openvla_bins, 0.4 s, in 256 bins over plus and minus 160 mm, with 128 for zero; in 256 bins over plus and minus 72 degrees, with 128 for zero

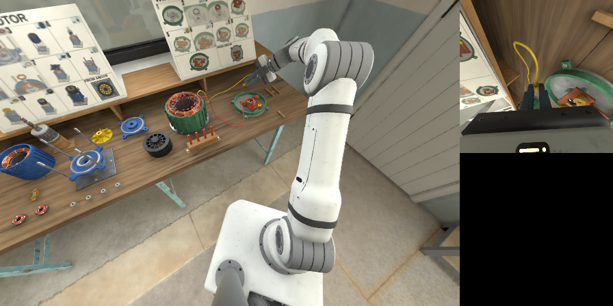R 86 -341 737, -74 28 61, 53 80 27, 10. Camera 1316, 0 -54 -84

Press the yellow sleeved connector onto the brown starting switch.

151 152 109 185 132 100 0
